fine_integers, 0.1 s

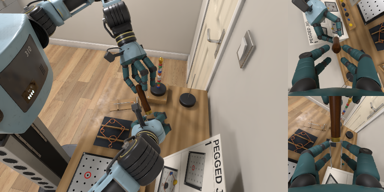R 486 -98 224, 15 78 -61, 92 12 37, 24, tips 18 -20 130, 19 20 130, -19 20 130, -19 -20 130. L 460 -10 296, 35 -61 -71, -61 42 -67, 29, tips 19 23 131, 19 -23 131, -19 -20 131, -19 20 131. Base. Camera 457 -400 699, 1 65 -76, 100 0 1
48571,-9772,22435,-14966,-20249,-11146,2447,1830,-2045,13031,1857,2021,13043,-1857,2021,13039,-1857,-2033,13039,46003,-977,29597,-11675,25810,-11709,2933,1889,2280,13103,1857,-2274,13102,-1857,-2040,13076,-1857,2045,13082,0,0,0

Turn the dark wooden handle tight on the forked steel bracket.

48557,-9776,22465,-14968,-20246,-11149,960,1829,569,11830,1957,-2067,10448,-1757,-2089,10437,-1757,2056,10345,45084,-763,28951,-20205,22787,-12500,2841,1893,2223,13138,1857,-2331,13100,-1857,-2165,13137,-1857,2153,13107,-13,10,0
